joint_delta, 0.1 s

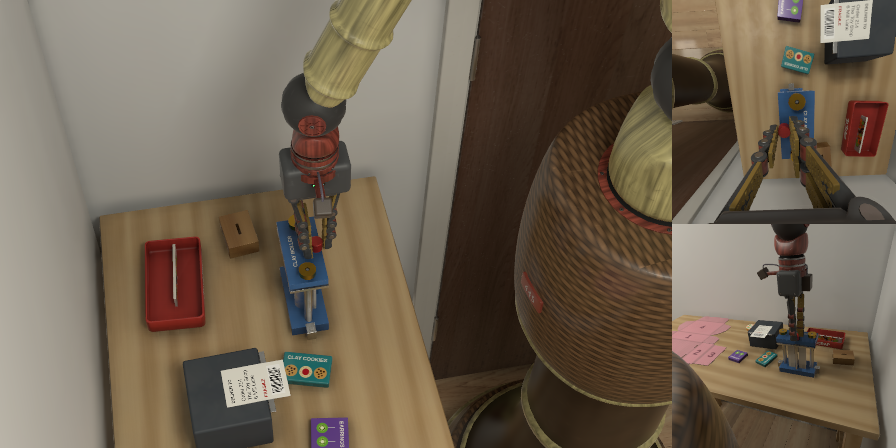R joints 21 15 43 98 0 23 77, 470 -173 160, 0 0 -100, 99 -14 0, 17. Torso joints 394. Camera 749 713 1359, -21 -59 -78, -95 32 0

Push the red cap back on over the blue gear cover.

R499515508493502485498483 T499
